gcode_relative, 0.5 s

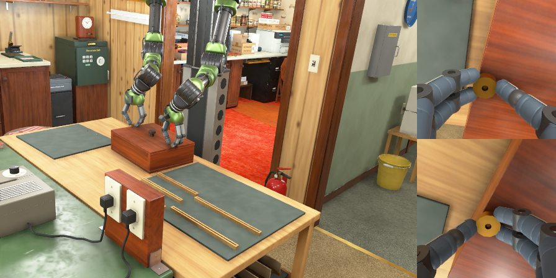R 513 48 111, 1 0 -100, -31 95 0, 17, tips 0 -18 144, 12 16 146, -12 16 147. L 583 326 111, 0 0 -100, -9 -100 0, 16, tips 0 17 145, 12 -16 146, -12 -17 146. Base. Camera 1782 1246 675, -80 -50 -34, -55 83 9

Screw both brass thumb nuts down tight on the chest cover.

T1 G91 G1 X0.3 Y1.1 Z3.0 A0.2 B-0.1 C30.3 S21.7
T1 M100 (thumb) 0.0 -2.6 -0.8
T1 M100 (index) 0.0 3.4 0.2
T1 M100 (middle) 0.0 4.4 0.4
T2 G91 G1 X0.5 Y0.0 Z2.6 A0.1 B0.0 C31.3 S23.6
T2 M100 (thumb) 0.0 6.0 1.1
T2 M100 (index) 0.0 -4.9 1.0
T2 M100 (middle) 0.0 -5.8 0.9
